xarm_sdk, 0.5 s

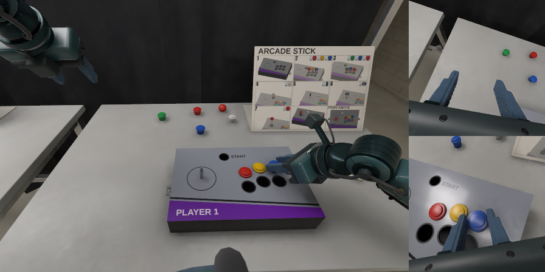R 463 -140 77, 51 47 -71, 68 -73 1, 33. L 486 341 280, 59 16 -80, 24 -97 -1, 60. Base. Camera 114 10 454, 76 9 -65, 11 -99 0
right.set_servo_cartesian([463.1, -140.1, 76.6, 179.6, -44.4, 43.3])
right.set_gripper_position(252)
left.set_servo_cartesian([486.0, 341.3, 280.0, -179.0, -37.3, 13.5])
left.set_gripper_position(466)
base.move(0.0, 0.0, 0.0)

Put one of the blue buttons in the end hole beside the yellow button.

right.set_servo_cartesian([463.1, -141.1, 76.6, 179.7, -44.5, 43.3])
right.set_gripper_position(368)
left.set_servo_cartesian([485.9, 341.2, 280.1, -179.0, -37.3, 13.5])
base.move(-0.1, -0.1, 0.0)
